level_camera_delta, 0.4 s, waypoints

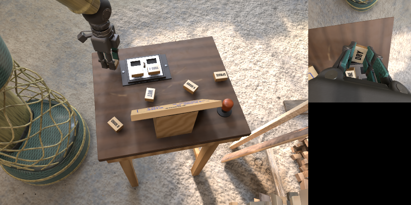R -174 693 573, 0 100 -1, 24 1 97, 31. Base. Camera 753, -1 87 49, 100 1 0

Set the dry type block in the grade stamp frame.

R579491517500458501490 B500500500
